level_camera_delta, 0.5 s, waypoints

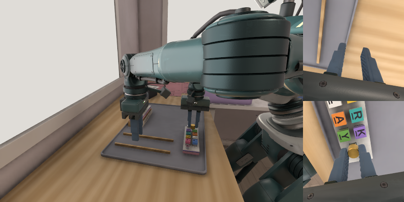R 176 334 647, 0 100 1, -97 0 22, 19. L -45 269 460, 0 100 0, -23 0 -97, 28. Base. Camera 390, 0 33 94, 100 0 0

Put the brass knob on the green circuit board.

R500506500499500500515 L500500500500500500500 B499500500
